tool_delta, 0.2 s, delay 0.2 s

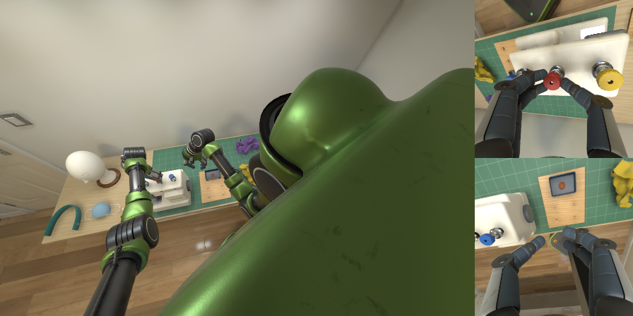R -212 740 406, 0 100 0, 99 0 13, 27, tips 0 -22 145, 12 22 147, -12 22 146. L -440 792 358, 25 97 -1, -97 25 5, 17, tips 0 18 144, 12 -18 146, -12 -16 146. Base. Camera 1832, 0 85 53, 100 0 0

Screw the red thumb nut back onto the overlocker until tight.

R500500500500500500501t500500500i500500500m500500500 L500500499500508535485t500483493i500516494m500514494 B500500500
